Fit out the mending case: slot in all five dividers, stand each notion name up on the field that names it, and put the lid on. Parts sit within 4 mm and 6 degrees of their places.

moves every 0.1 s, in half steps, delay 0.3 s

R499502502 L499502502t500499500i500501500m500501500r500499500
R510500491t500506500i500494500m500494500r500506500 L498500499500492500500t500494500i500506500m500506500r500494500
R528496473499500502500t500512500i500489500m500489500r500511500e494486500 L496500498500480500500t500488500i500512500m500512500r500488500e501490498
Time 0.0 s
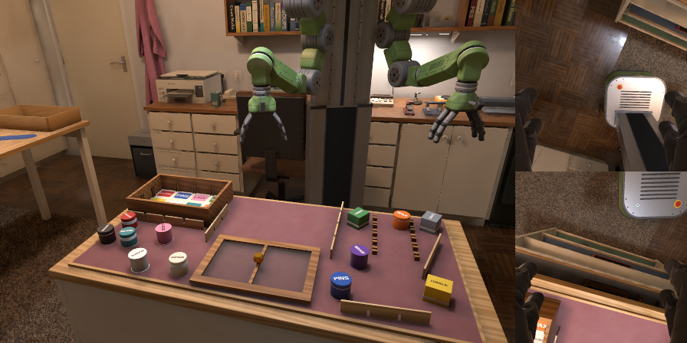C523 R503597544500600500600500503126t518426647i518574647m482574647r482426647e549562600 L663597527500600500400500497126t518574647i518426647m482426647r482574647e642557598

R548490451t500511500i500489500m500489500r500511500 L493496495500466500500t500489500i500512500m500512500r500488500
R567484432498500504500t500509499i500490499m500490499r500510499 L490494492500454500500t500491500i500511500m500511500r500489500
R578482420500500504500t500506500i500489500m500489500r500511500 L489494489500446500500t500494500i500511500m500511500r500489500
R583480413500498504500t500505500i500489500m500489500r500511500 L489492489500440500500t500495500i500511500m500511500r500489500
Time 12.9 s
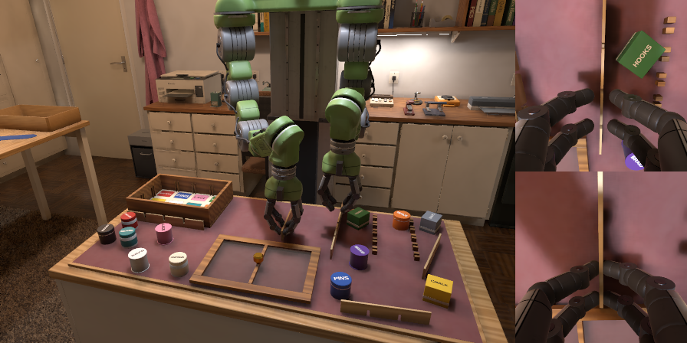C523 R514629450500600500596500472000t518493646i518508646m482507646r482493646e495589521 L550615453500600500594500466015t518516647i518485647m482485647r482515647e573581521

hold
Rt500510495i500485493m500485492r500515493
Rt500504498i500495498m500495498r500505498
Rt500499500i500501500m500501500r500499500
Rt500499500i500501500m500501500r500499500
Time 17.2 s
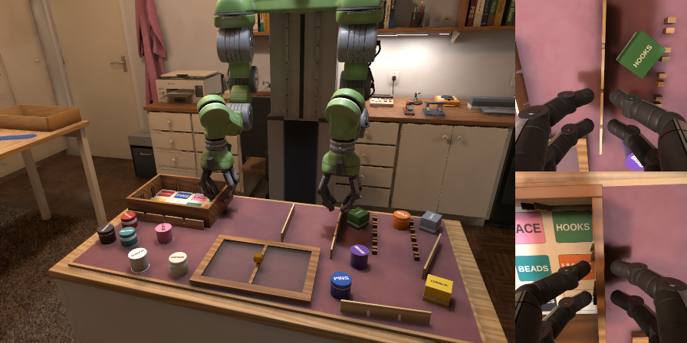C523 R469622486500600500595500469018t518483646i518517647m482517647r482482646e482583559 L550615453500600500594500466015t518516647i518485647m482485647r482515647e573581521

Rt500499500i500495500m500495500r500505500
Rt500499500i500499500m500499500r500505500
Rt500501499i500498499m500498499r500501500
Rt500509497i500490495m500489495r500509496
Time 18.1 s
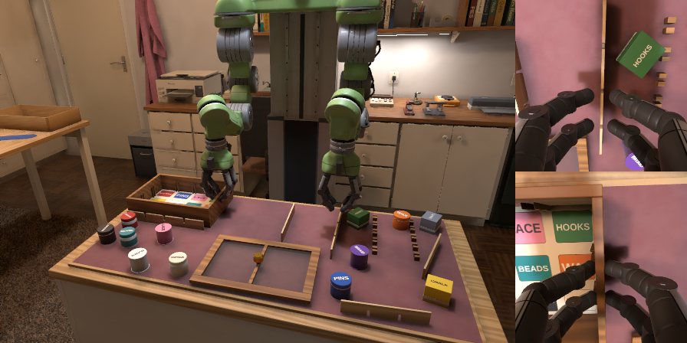C523 R469622486500600500595500469004t518490646i518509646m482509647r482490646e482583559 L550615453500600500594500466015t518516647i518485647m482485647r482515647e573581521

R539502490t500518491i500478488m500477487r500523488
R549502486i500480490m500479489
R556502484
R558500485i500479488m500479487
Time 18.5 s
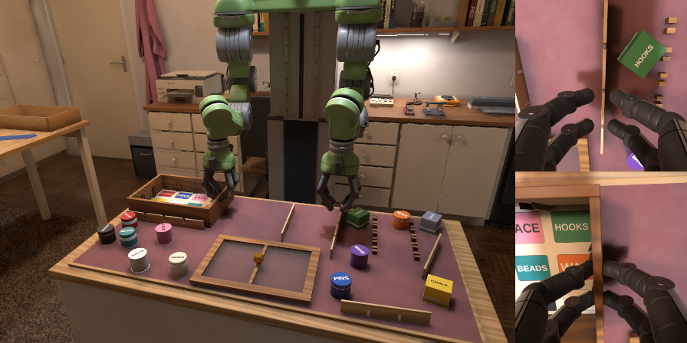C523 R471622485499600500595501469003t518488647i518507646m482507646r482488646e482583558 L549614453500600500594500466015t518516647i518485647m482485647r482515647e573581521

R554502485
R550502488e505488489 Le500496500
R548502489e505488489
R548502489e505494487
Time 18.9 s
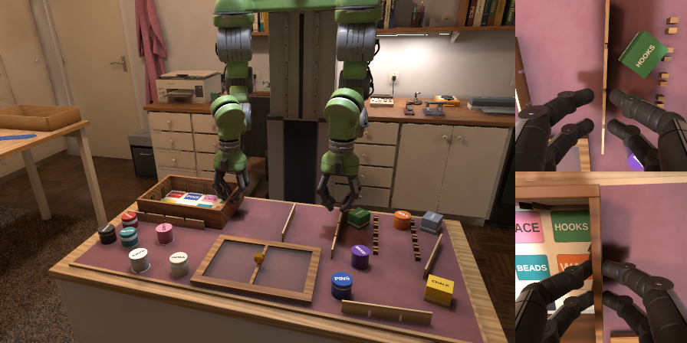C523 R480622482499600500595501469003t518487647i518506646m482506646r482487646e483583556 L550615453500600500594500466015t518516647i518485647m482485647r482515647e573581521

R548502487
R549502486
R549502486
R550500488
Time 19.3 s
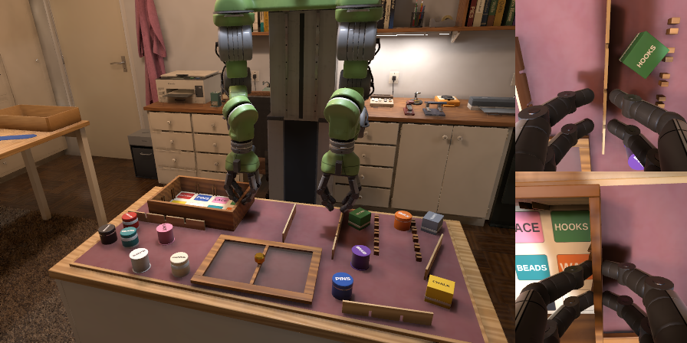C523 R488622480499600500595501469003t518487647i518506646m482506645r482487646e484582554 L550615453500600500594500466015t518516647i518485647m482485647r482515647e573581521

R550502488
R548502487
R546500488
R541502489t500515493i500484491m500484491r500520491
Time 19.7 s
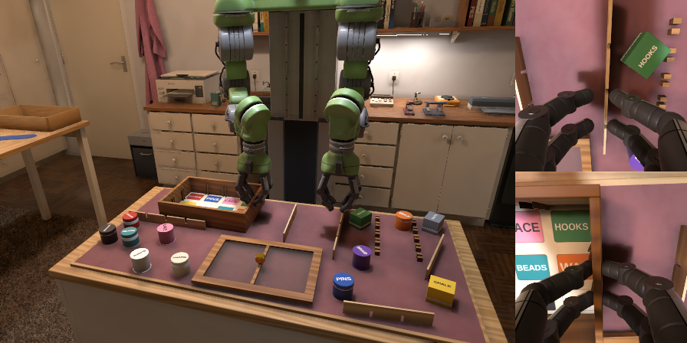C523 R497622477499600500595501469003t518487647i518506646m482506645r482487646e486582550 L550615453500600500594500466015t518516647i518485647m482485647r482515647e573581521

R529502492t500505498i500494497m500494497r500507497
Rt500499500i500501500m500501500r500501500
Ri500502500m500502500r500500499
Rt500500499i500503500m500503500r500500499
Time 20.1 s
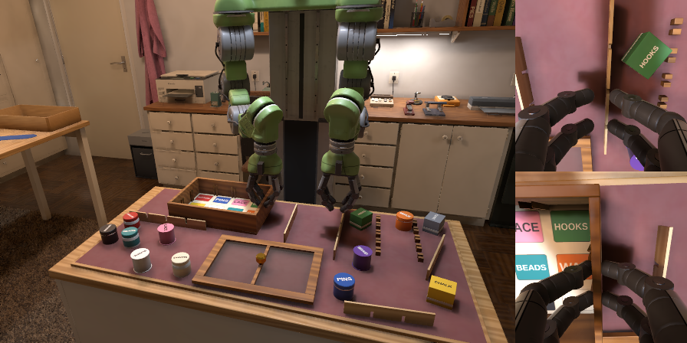C523 R503622475499600500595501469004t519486647i518506645m482506645r482486647e488582547 L550615453500600500594500466015t518516647i518485647m482485647r482515647e573581521

Rt500500499i500503500m500503500r500500499
Rt500497499i500508501m500508501r500497500
Rt500496499i500509501m500510501r500496500
Rt500496499i500508501r500496500
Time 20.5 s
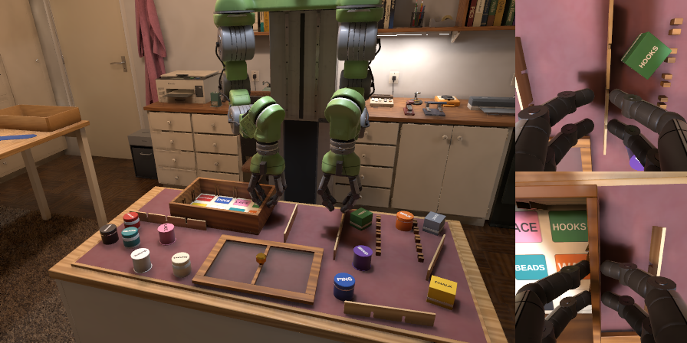C523 R505622474499600500595501469009t518483647i518508645m482508645r482483647e488582546 L550615453500600500594500466015t518516647i518485647m482485647r482515647e573581521

Rt500499500r500499500
R499498502t500502500i500503500r500502500
R499484502m500501500
R499468502
